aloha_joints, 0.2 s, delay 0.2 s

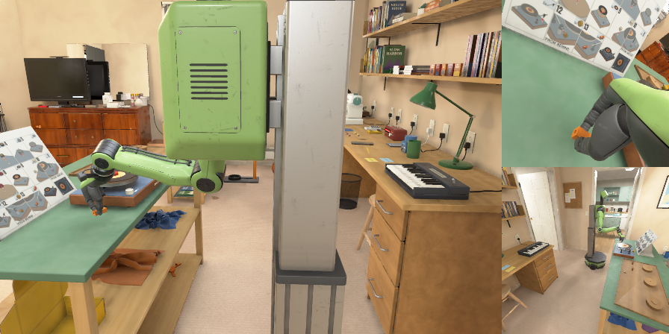R joints 4 27 104 -81 36, 485 -370 51, -6 -10 -99, 83 -56 0, 1, tips 15 35 124, 16 58 125, 7 44 64, -10 42 56. Torso joints 747. Base. Camera -42 615 475, 5 -96 -27, -100 -5 0
[0.077, 0.466, 1.810, -1.411, 0.634, 0.01, 0.015, 0.035, 0.124, 0.016, 0.058, 0.125, 0.007, 0.044, 0.064, -0.010, 0.042, 0.056, 0.747, 0.000, 0.000, 0.000]

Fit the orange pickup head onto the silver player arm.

[0.182, 0.494, 1.942, -1.676, 0.633, 0.01, 0.017, 0.052, 0.118, 0.019, 0.042, 0.118, 0.007, 0.044, 0.063, -0.010, 0.042, 0.056, 0.747, 0.000, 0.000, 0.000]
